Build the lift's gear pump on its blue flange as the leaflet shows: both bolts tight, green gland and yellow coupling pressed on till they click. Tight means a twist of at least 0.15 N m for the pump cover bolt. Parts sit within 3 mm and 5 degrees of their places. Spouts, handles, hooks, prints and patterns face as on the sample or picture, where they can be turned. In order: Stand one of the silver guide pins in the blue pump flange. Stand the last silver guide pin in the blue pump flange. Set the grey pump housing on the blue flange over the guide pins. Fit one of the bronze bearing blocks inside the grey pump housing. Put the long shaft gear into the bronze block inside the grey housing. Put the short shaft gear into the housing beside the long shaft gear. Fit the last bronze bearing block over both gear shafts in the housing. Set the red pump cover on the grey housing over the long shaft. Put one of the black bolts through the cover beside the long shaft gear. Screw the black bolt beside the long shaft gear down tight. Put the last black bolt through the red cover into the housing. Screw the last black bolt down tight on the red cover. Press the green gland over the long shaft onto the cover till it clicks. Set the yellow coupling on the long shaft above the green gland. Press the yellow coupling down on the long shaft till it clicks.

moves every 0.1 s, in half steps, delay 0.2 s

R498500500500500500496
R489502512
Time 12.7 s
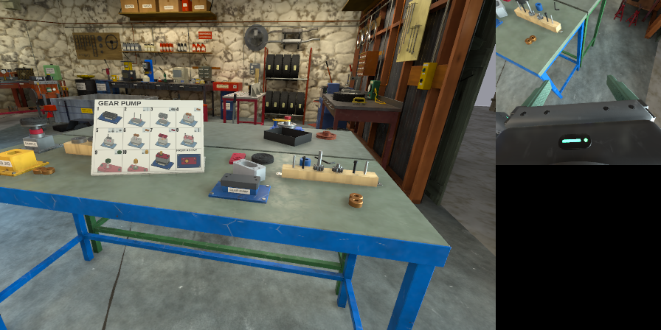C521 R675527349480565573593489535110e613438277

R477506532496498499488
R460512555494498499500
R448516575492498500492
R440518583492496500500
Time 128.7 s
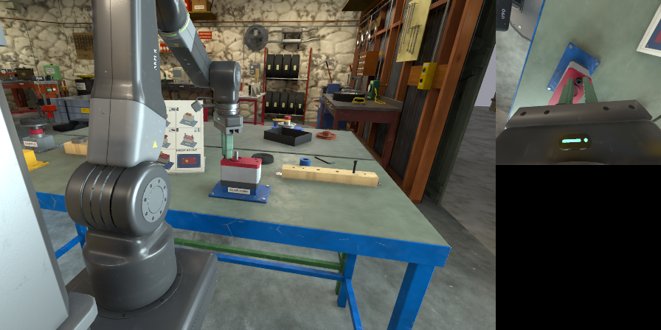C521 R483559429500600500447500585018e453441364

R501498498500388500500
R501500498500386500500
R501500498501386498500
R499500497501386498500
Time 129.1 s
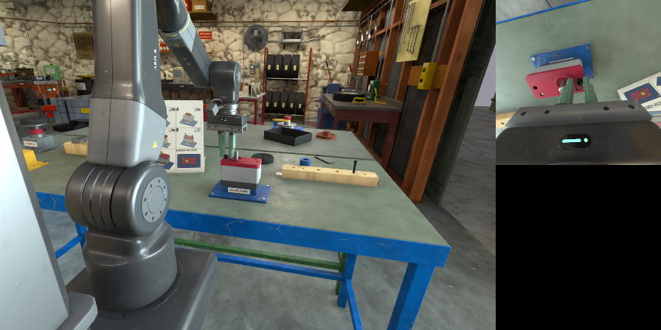C521 R483559429500600500402500518018e453441364

R499498497500386500500
R500498500500388500500
R500500500500388500500
R501500498500386500500
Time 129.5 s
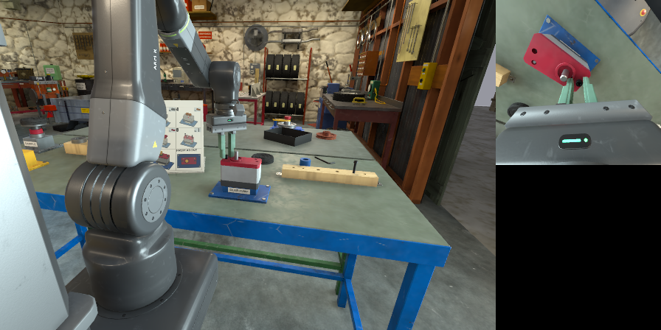C521 R483559429500600500421500439018e453441364

R501500498500386500500
R500498500501388498500
R498500499501388498500
R499500497500386500500
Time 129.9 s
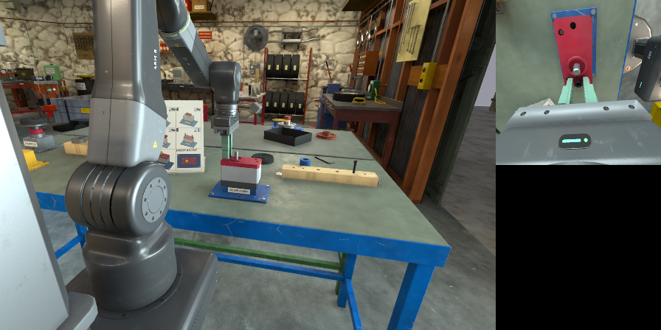C521 R483560429500600500492500400018e453441364

R501500498500386500500
R500498500500386500500
R498498499500394500500
R499500497500434500500
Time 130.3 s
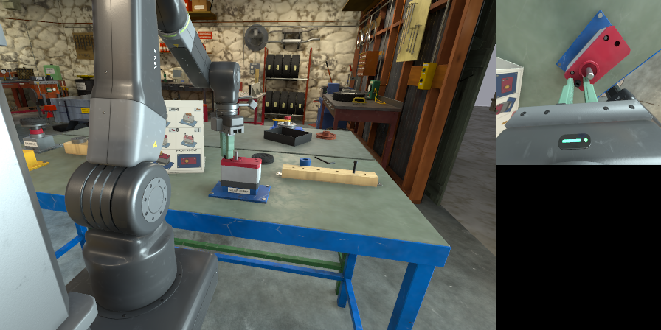C521 R483560429500600500569500427018e453441364

R501500498500476500500
hold
R500498500500500500482
hold
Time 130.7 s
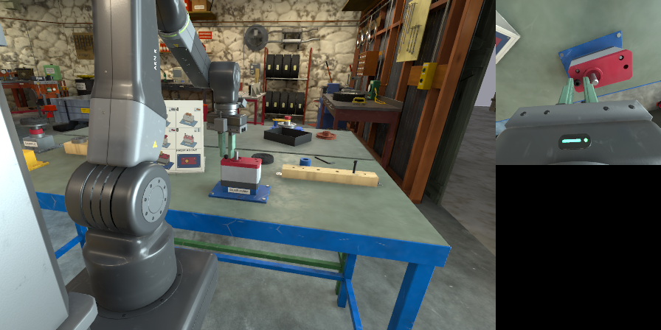C521 R483560429500600500592500460018e453441364

hold
hold
hold
R503500497
R503500497500508500500
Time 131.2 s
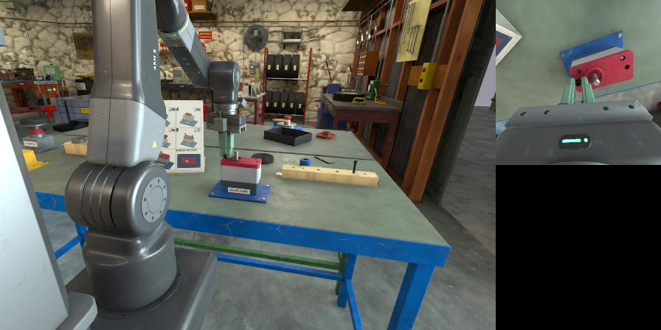C521 R482559429500600500592500460012e453441364

R503500497500546500500
R503500497500588500500
R503500497500610500500
R503500497500614500500
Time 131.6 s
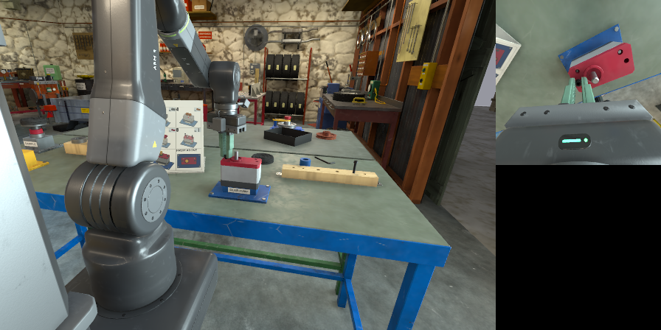C521 R482559429500600500581500441011e453441364

R503500497500614500500
R503500497500614500500
R503500499498616499500
R503500499498616499500
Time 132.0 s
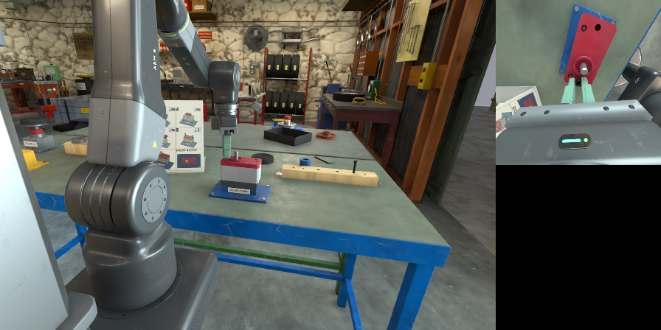C521 R482559429500600500511500401011e453441364

R503500499500614500500
R503500499500614500500
R503500499500614500500
R502500501500614500500
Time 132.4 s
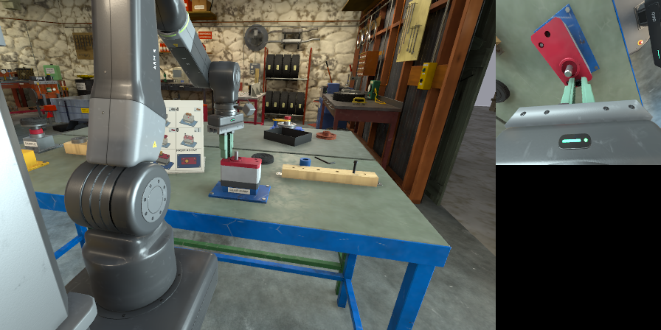C521 R482560428500600500434500425011e453441364

R504500501500616500500
R504498501500616500500
R504498501500614500500
R504498501500614500500
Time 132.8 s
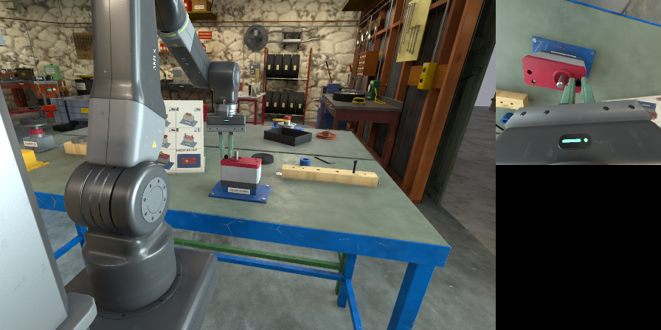C521 R482560428500600500400500499011e453441364

R506498502500614500500
R506498500500614500500
R506498500501616498500
R506498500501616498500
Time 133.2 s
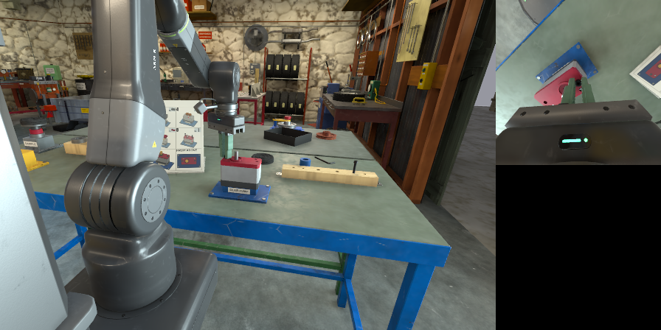C521 R482560428499600500432500573011e453441364

R506498500501614498500
R506498500499614497500
R507498498499614497500
R507498498499614497500
